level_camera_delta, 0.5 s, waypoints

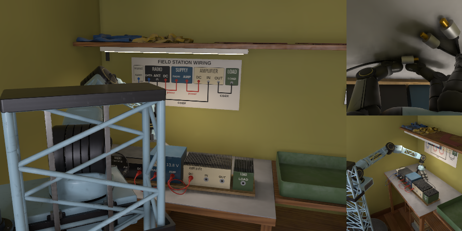R -89 630 1542, 7 96 -28, 99 -9 -7, 4, tips 0 -15 158, 30 124 157, 0 13 160, -30 124 157. Base. Camera 636, 0 24 97, 100 -1 0

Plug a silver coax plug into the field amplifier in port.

R500496504501501500502t500498500i500500500m500502500r500500500 B500500500
